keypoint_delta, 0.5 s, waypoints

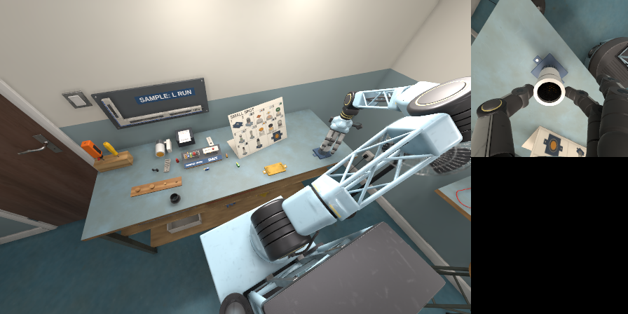R 605 719 703, 1 100 0, -48 0 -88, 54, tips 0 -40 176, 30 95 176, 0 37 178, -30 95 176. Base. Camera 858, 0 79 62, 100 0 0

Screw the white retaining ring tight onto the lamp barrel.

R499502500515499466487499534t500513497i500500500m500482496r500500501 B500500500
